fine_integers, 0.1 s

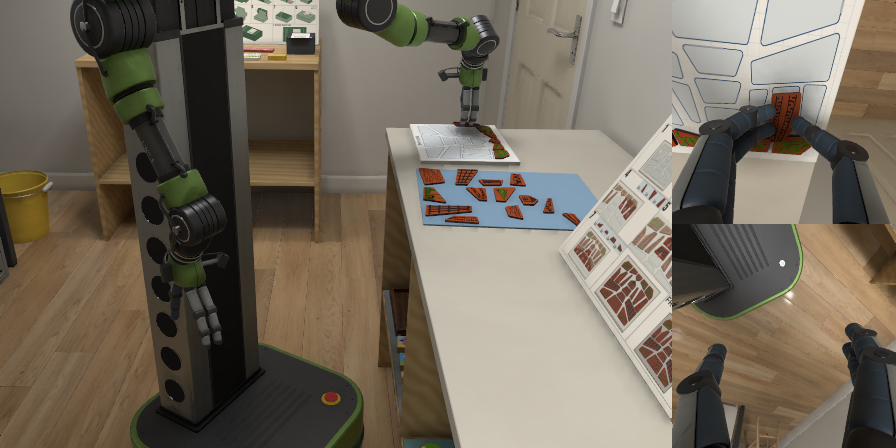R 57 -218 651, 12 -9 -99, 94 -32 14, 126, tips 0 -75 146, 12 74 147, -12 74 147. L 244 660 870, 0 -1 -100, -51 86 0, 16, tips 0 16 144, 12 -17 146, -12 -17 146. Base. Camera 804 -941 1347, -46 77 -43, 85 52 1
5727,-21815,65055,24400,17441,662,12610,0,-7487,14558,1151,7370,14671,-1151,7370,14671,24444,66001,86953,8234,-30302,83,1644,0,1635,14400,1152,-1726,14587,-1151,-1713,14622,0,0,0

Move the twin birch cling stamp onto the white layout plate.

5727,-21815,65054,24406,17446,660,12610,0,-7483,14560,1152,7360,14675,-1151,7360,14675,24223,65899,85569,8244,-30300,86,184,0,1235,14300,1151,-1326,14487,-1151,-1214,14421,1,2,-2
